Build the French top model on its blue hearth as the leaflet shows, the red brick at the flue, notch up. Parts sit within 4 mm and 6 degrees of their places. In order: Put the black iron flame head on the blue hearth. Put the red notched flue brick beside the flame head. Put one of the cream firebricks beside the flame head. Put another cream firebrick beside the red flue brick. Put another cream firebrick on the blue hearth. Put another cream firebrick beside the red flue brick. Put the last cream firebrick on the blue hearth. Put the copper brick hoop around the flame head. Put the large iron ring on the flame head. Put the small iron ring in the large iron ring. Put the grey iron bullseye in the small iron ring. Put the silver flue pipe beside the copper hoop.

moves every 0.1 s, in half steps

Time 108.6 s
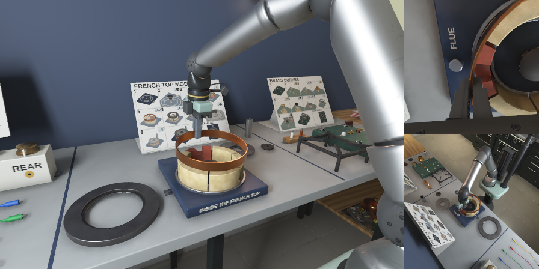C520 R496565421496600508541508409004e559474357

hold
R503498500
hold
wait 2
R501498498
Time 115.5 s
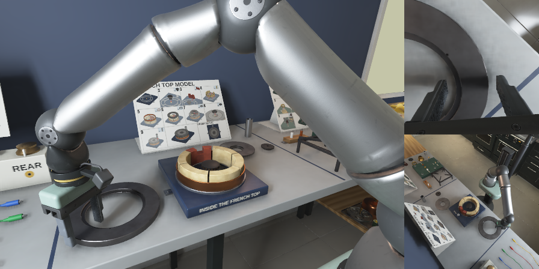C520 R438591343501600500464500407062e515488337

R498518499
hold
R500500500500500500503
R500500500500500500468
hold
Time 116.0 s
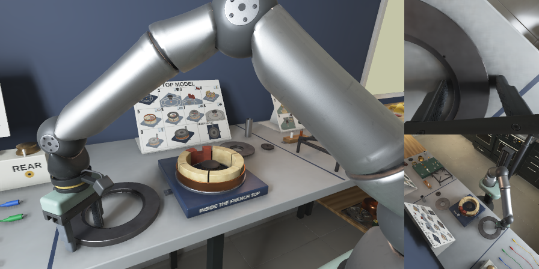C520 R437595343500600500464500407062e514489337

hold
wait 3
R500500500
hold
hold
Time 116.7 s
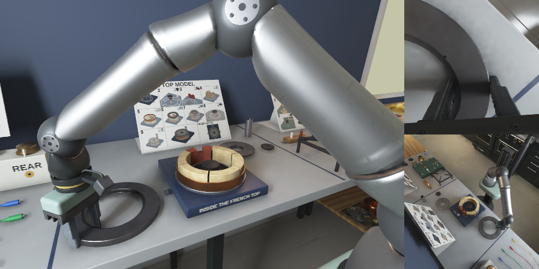C520 R437595343500600500464500407045e514489337

R500482500489500504500
R500462503481500508500
R502442507470500512500
R503432510466500514500
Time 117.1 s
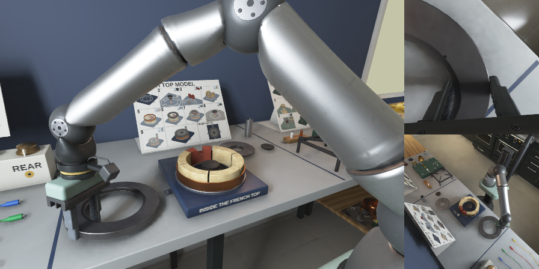C520 R438588343496599487465486407045e519487343

R505430517465502515500
R507430521465502515500e551494558
R509432525464502513500
R509434530464502513500
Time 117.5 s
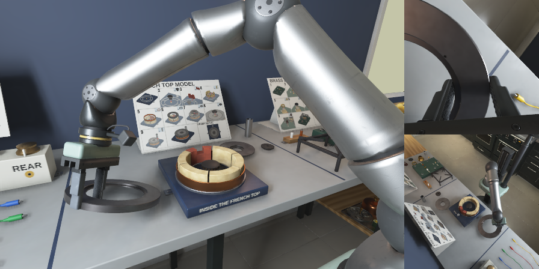C520 R439575347486591462468459415045e529486355

R511438531466502514500
R513440536465500515500
R515442540463500514500
R515446545463500514500
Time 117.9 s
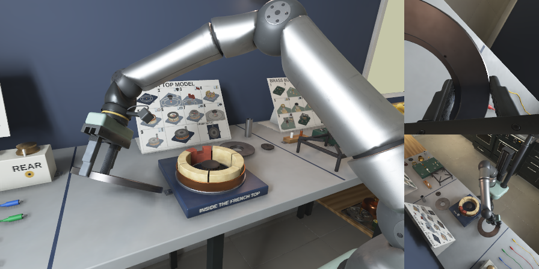C520 R442562354478576439473435429045e537489366

R517450546466502514500
R517454549466502514500
R520458552463500514500
R521462555464500513500
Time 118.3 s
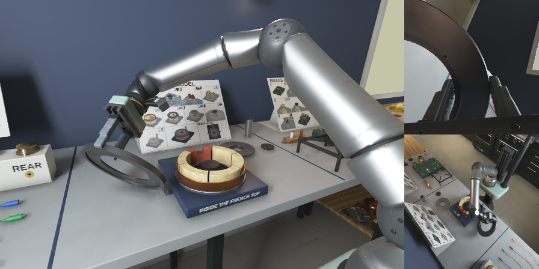C520 R445553364471555422481416449045e543496377

R522468556466500514500
R522472559466502514500
R522476559466502514500
R521482560466500514500
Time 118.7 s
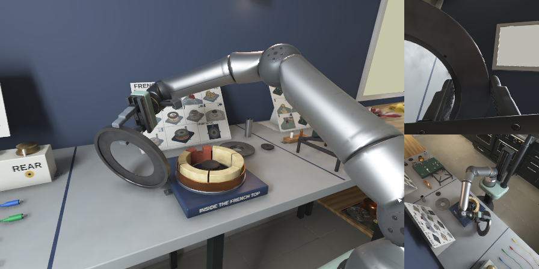C520 R450546377466528410490404473045e547508387

R522486559466500514500
R521484555470502512500
R514450534481502508500
R506408512
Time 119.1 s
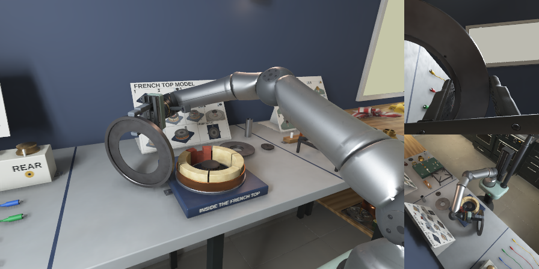C520 R454544388464507407497400494044e549519393

R507374498
R514382501498502503500
R544410515498508503500
R574440526499514502500
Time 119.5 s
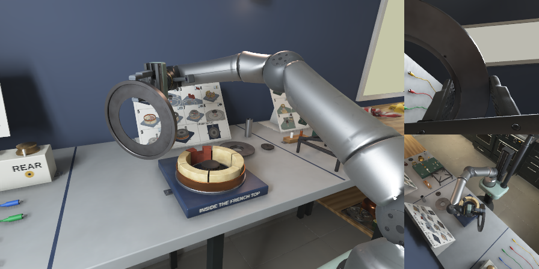C520 R459519389462505408498400495045e553508389

R594466533499518502500
R598484534500518503500
R601492534500516500500
R601494534500516500500
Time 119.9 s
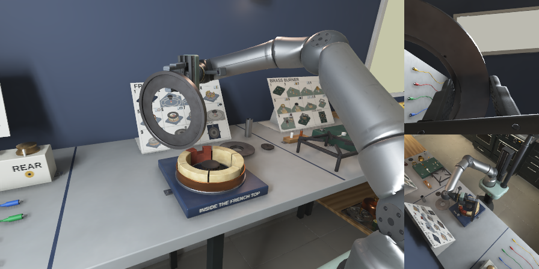C520 R477516396451505413498400495045e575498387

R598496534499516502500
R598496534499518502500
R601494534499518502500
R599494533499516502500e570488476
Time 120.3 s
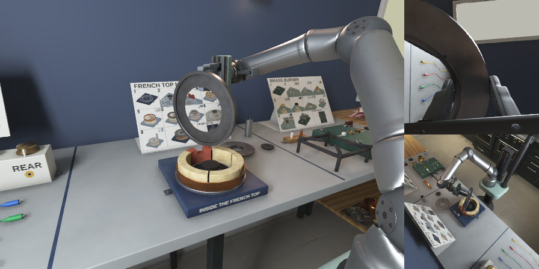C520 R502516405438505422497400495045e592492381

R592496532500516500500
R582496529499514502500
R562494521499510502500
R540494514499506502500
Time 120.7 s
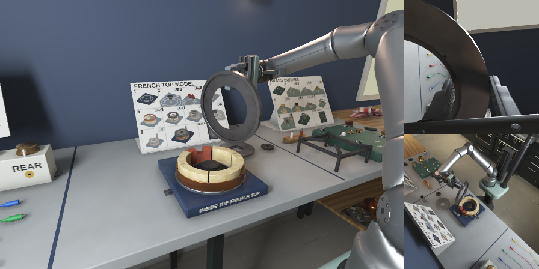C520 R520516412430506429496400496045e603490376

R519494505
R506494499498502503500
R498494499
hold
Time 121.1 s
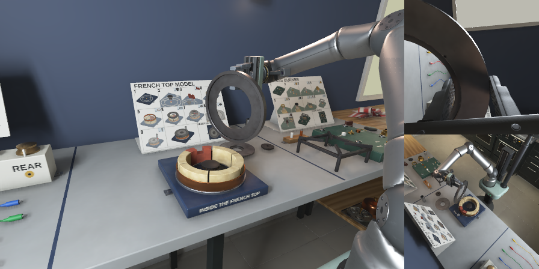C520 R522516412428505430496400496045e604490375

hold
hold
R500516497
R494538495501500498500
R482536484509500489500
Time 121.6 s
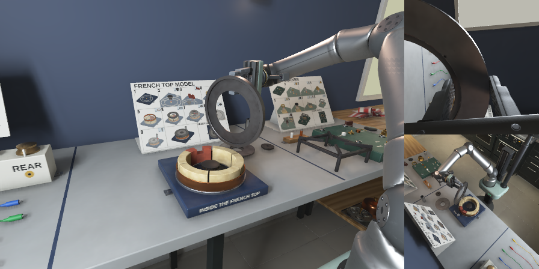C520 R522520412428506430496400495045e604491376

R471518469516498482500
R465508460519498482500
R465510464518500481500
R466514465518500481500
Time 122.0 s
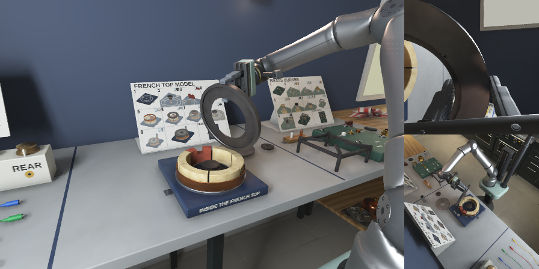C520 R515525406431525432482403482045e598482370

R468516467518500481500
R468522467518500481500
R466524468518500481500
R468526470518500481500
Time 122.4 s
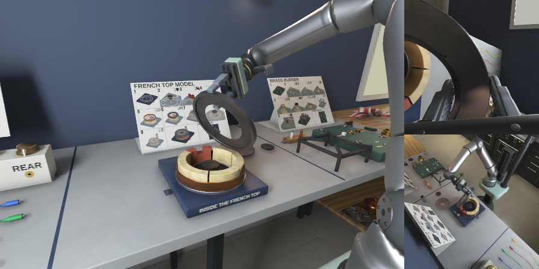C520 R506530397438550439465413465045e591474361

R469528468518500481500
R471530469516500482500
R471530472516502482500
R473530473516502482500
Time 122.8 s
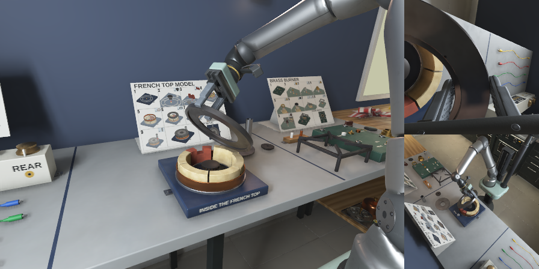C520 R500537392446566447453425453045e584469353

R476530473516500482500
R481530479514500486500
R487528487511500486500
R492528491510500487500
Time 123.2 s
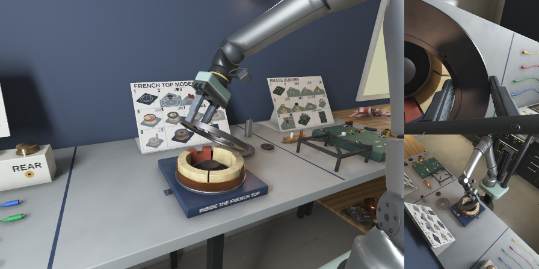C520 R495545386458581459442442443045e578467349

R493530492510500490500
R495534493510500490500
R495536496510500487500
R494534495512500489500
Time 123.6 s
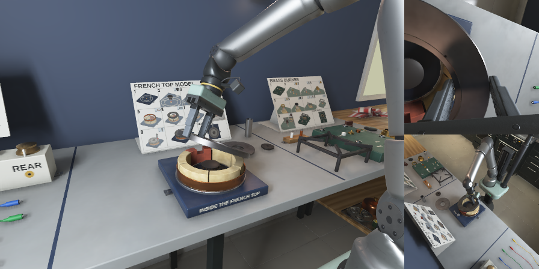C520 R494553385466588466438452438045e575467348

R492528491512500489500
R492528491510500490500
R492526491510500490500
R493526492512500489500
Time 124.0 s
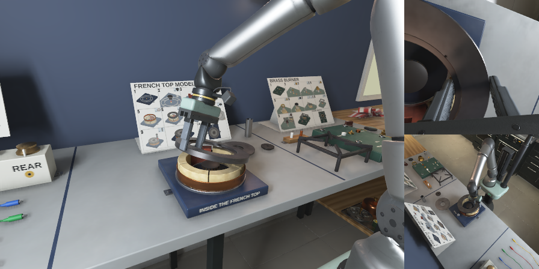C520 R492562384477595477433467434045e570466347

R493526492512500489500
R495526493512500489500
R495526493509500489500
R494526495509500489500
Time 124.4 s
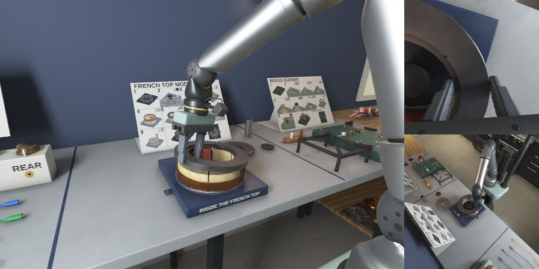C520 R492568383486598486430480431045e565467347

R495526496512500489500
R497520495509500492500
R498514496507500495500
R498506499502500497500
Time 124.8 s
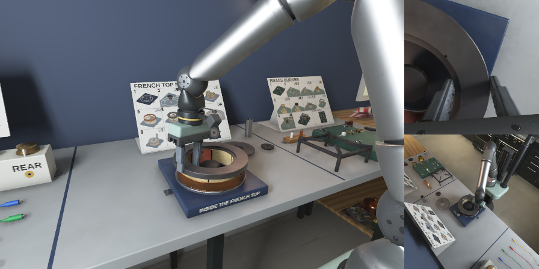C520 R491574382495600496429493430045e561468347

hold
R498504499
hold
R500496500499500502500
hold
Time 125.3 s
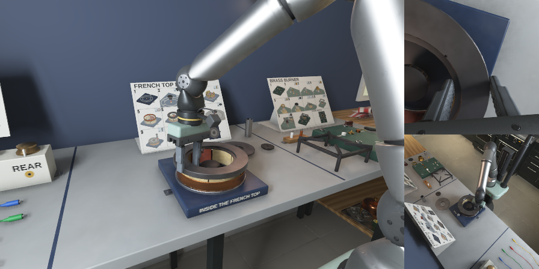C520 R491574382495600496429494430045e561468347

hold
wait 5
R500496500499500502510
R500500500500500500509
hold
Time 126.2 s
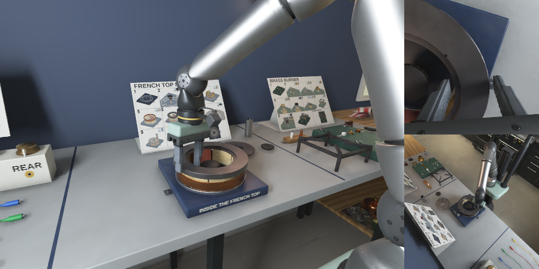C520 R491574382495600496429494430054e561468347

R500490500
R501470498501500498500
R500446497
R498424499
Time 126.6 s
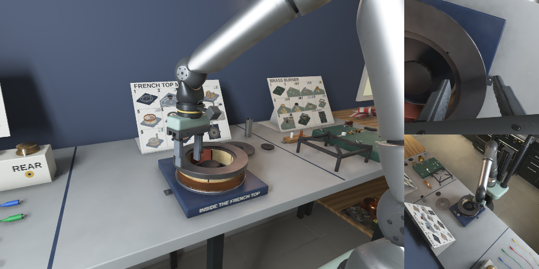C520 R491567382496600496429495430054e562466343

R502412501
R500410500
R500416500
R500426500
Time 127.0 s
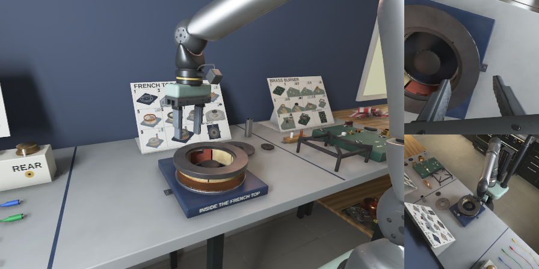C520 R491550382496600497429495430054e565463336

R500442500
R500460500
R500478500
R500492500
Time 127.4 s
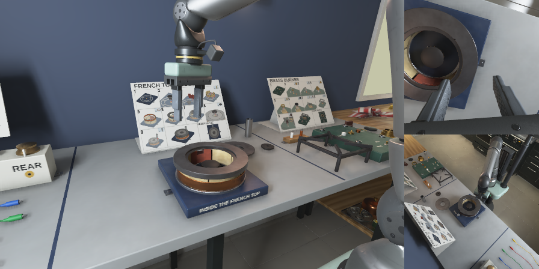C520 R491538382496600496429495430054e566462333

R499498502
hold
hold
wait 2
R498500499
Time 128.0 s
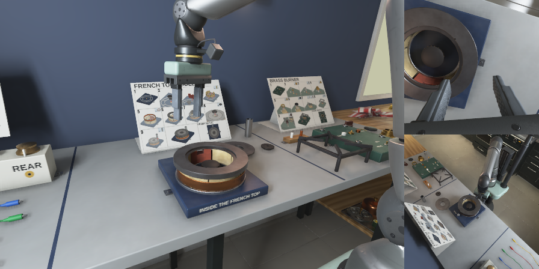C520 R491538382496600496429495430054e566462333

hold
hold
hold
R500502500497502500500
R503508505493510502500
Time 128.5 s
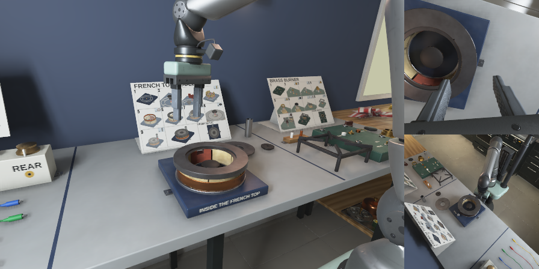C520 R491538382496600495428493431054e566462333

R508516516488524506500
R512526527478538511500
R517534539470552515500
R521538550465566515500
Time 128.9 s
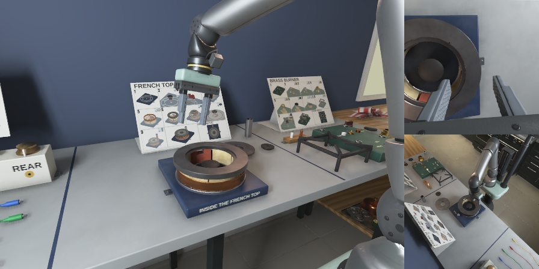C520 R494544389483597480411476462054e567464339

R526538564459578519500e512516546
R533540580455590521500e516518548
R543540598453598521500e522522553
R557540612451602523500e528524555
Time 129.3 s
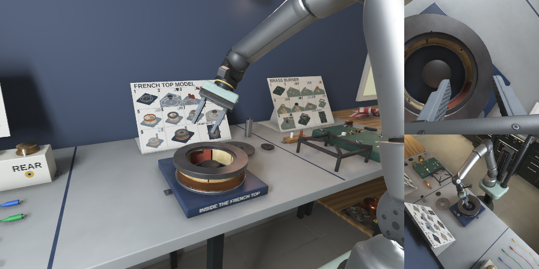C520 R502553409450582472416462539054e571468351

R571542623453604524500e532526553
R587542625454604522500e536526549
R603542625457600522500e536526544
R615542616461594520500e536526539
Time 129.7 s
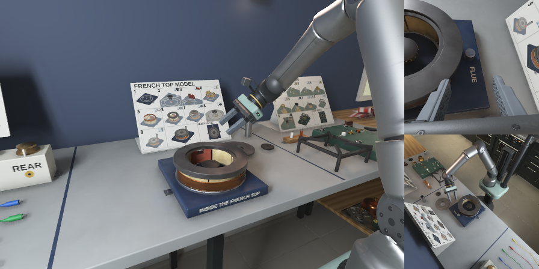C520 R523563436424565497477477595054e578474362

R617542600466584517500e534522532
R611536583473572514500e529520525
R594530562480556512500e524516519
R572522542487540510500e517512514
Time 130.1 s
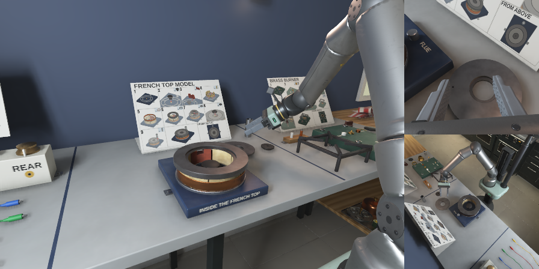C520 R544570452422559522525496597054e585479368

R543512524493524505500
R517506508499510502500
R502502501500502500500
hold
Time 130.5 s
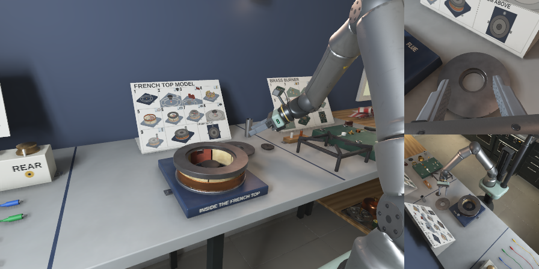C520 R550571455423557529535500594054e586480369

hold
R486516504500500500460
R469536511500500500460
R454552517500500500463
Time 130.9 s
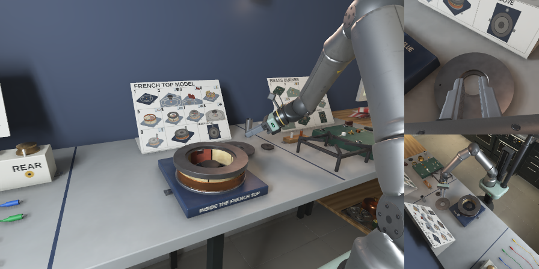C520 R545577457423557529535500594014e585482372

R449558519
R456560516
R467554512
R481542505
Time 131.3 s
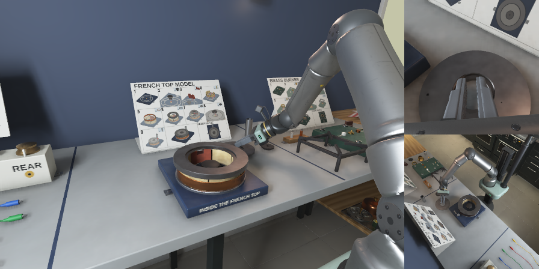C520 R537588460423557529535500594012e583490380

R493530502
R500516500
hold
hold
hold
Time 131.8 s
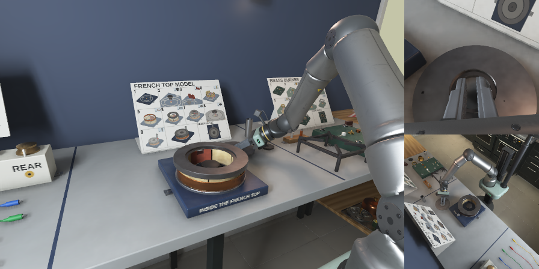C520 R536592460423557529535500594012e583492382

R500500500500500500524
R500502500
R500500500
R500496500
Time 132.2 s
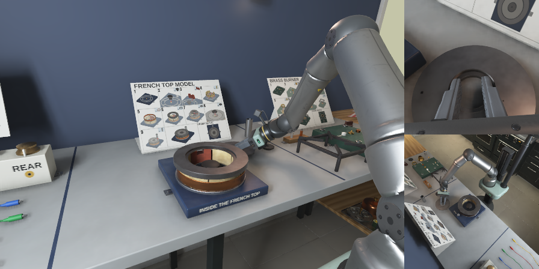C520 R536592460423557529535500594025e583492382

R500470500
R498438499
R498402499
R498394493
